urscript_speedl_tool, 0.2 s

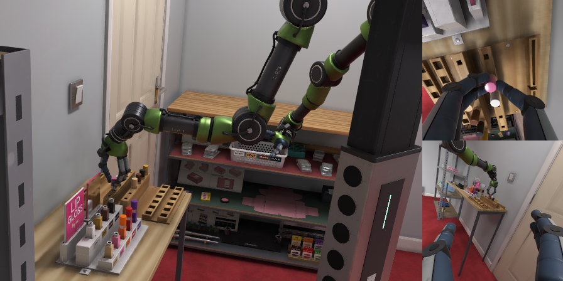R 270 592 1850, -77 -1 -63, -57 -43 70, 126, tips 0 -75 146, 12 74 147, -12 74 147. L -256 617 1400, 0 100 0, -89 0 45, 8, tips 0 12 144, 12 -13 146, -12 -13 146. Base. Camera 705, 3 31 95, 100 -10 0

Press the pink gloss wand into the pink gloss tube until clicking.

speedl(in_tool([0.000, 0.000, 0.000, 0.00, 0.00, 0.00]), a=5) # right
rq_move(0) # right
set_thumb([0.000, 0.000, 0.000]) # right
set_index([0.000, 0.000, 0.000]) # right
set_middle([0.000, 0.000, 0.000]) # right
speedl(in_tool([0.004, -0.003, -0.141, 0.00, 0.00, 0.00]), a=5) # left
rq_move(255) # left
set_thumb([0.000, 0.000, 0.000]) # left
set_index([0.000, 0.000, -0.005]) # left
set_middle([0.000, 0.000, 0.000]) # left
set_base([0.000, 0.000, 0.00])
